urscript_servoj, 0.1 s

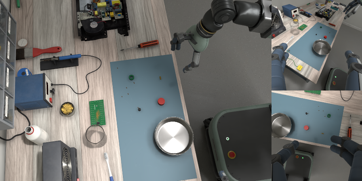R joints 9 104 24 8 -82 67, 573 -219 236, 40 7 -91, 24 -97 3, 71, tips 0 -50 146, 12 38 140, -12 38 140. L joints 28 96 123 59 -99 10, 604 228 276, 31 -80 -52, -89 -43 13, 126, tips 0 75 145, 12 -74 147, -12 -74 147. Torso joints 701. Camera 774 231 1121, -3 -36 -93, -99 13 -2
servoj([0.1563, 1.8222, 0.024, 0.1356, -1.4239, 1.1745]) # right
rq_move(111) # right
set_thumb([0.000, -0.050, 0.146]) # right
set_index([0.012, 0.038, 0.140]) # right
set_middle([-0.012, 0.038, 0.140]) # right
servoj([0.4862, 1.6716, 0.123, 1.0343, -1.7217, 0.1813]) # left
rq_move(0) # left
set_thumb([0.000, 0.075, 0.145]) # left
set_index([0.012, -0.074, 0.147]) # left
set_middle([-0.012, -0.074, 0.147]) # left
set_torso([0.701])

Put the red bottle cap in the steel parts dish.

servoj([0.0971, 1.7139, 0.020, 0.1053, -1.2542, 1.1820]) # right
rq_move(145) # right
set_thumb([0.000, -0.041, 0.141]) # right
set_index([0.012, 0.028, 0.131]) # right
set_middle([-0.012, 0.028, 0.131]) # right
